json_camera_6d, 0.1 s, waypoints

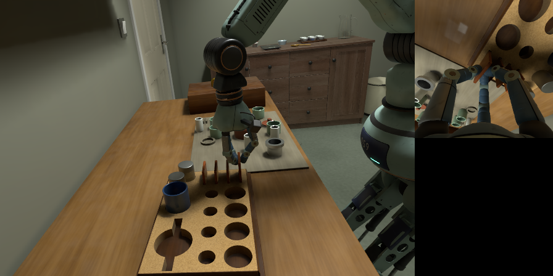R 74 51 708, 15 89 42, -99 13 8, 2, tips 0 -12 146, 6 5 144, -6 4 146. Base. Camera 437, -11 -90 -41
{"arm": {"position": [0.074, 0.051, 0.708], "rotation": [-0.021, 0.430, -0.902, -0.988, 0.128, 0.084], "gripper": 0.002, "thumb": [0.000, -0.012, 0.146], "index": [0.006, 0.005, 0.144], "middle": [-0.006, 0.004, 0.146]}, "base": [0.000, 0.000, 0.000]}

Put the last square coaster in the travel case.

{"arm": {"position": [0.076, 0.066, 0.715], "rotation": [-0.021, 0.430, -0.903, -0.988, 0.127, 0.084], "gripper": 0.001, "thumb": [0.000, 0.002, 0.139], "index": [-0.007, -0.004, 0.136], "middle": [0.007, -0.007, 0.136]}, "base": [-0.001, 0.000, 0.000]}
